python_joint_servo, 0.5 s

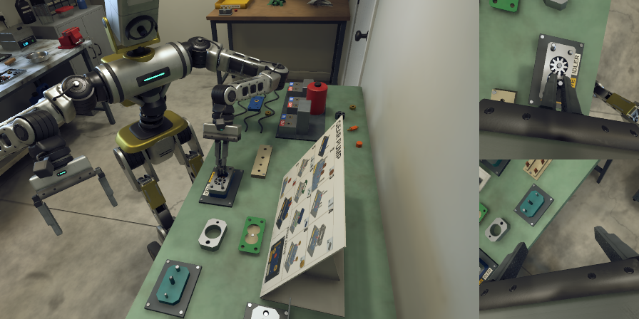R joints 55 78 -33 118 -103 91 37, 438 -371 1064, 47 -2 -88, -6 -100 0, 110. L joints 70 37 -74 123 -113 78 27, 392 31 948, 24 -37 -90, -83 -56 0, 9. Torso joints 408. Base. Camera 998 -364 1558, -60 47 -65, 65 76 -6
right.servo_j([0.961, 1.360, -0.574, 2.062, -1.800, 1.592, 0.647])
right.gripper.move(0.110)
left.servo_j([1.222, 0.644, -1.292, 2.150, -1.975, 1.364, 0.468])
left.gripper.move(0.009)
torso.move(0.408)
base.move(0.000, 0.000, 0.000)

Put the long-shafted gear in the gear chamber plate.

left.servo_j([1.211, 0.650, -1.300, 2.149, -1.986, 1.353, 0.463])
left.gripper.move(0.000)
